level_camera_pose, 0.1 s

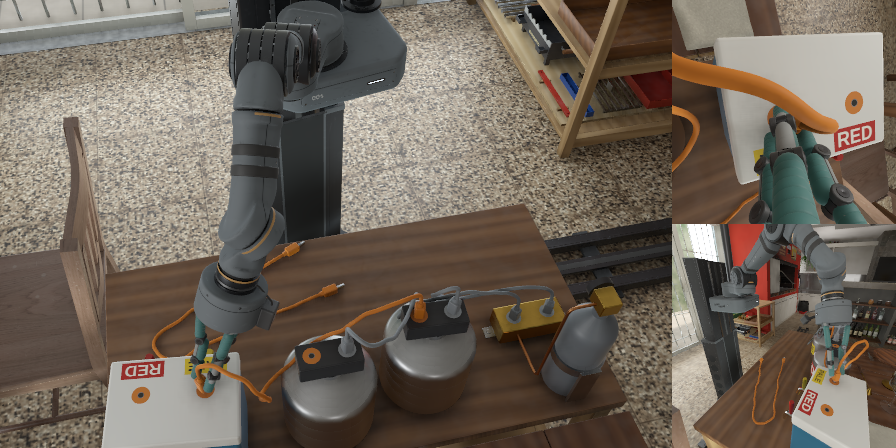R -192 1030 528, -29 91 -30, -64 -41 -65, 21. Base. Camera 1265, 1 77 63, 100 -1 0
R452757382471591470436459435021 B500500500

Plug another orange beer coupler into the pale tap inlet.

R452760382469590469437457436000
